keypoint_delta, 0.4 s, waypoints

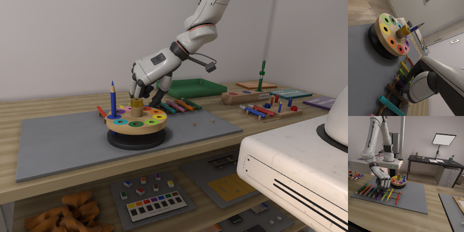R -79 240 729, -20 91 36, -87 0 -49, 3, tips 21 48 177, 22 84 178, 9 62 105, -14 57 94, -31 56 84. Base. Camera 273, 2 35 94, 100 -4 0

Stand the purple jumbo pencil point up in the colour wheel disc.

R500500500496499498504499502t500505500i501493501m500500499r500500500l500500500 B500500500
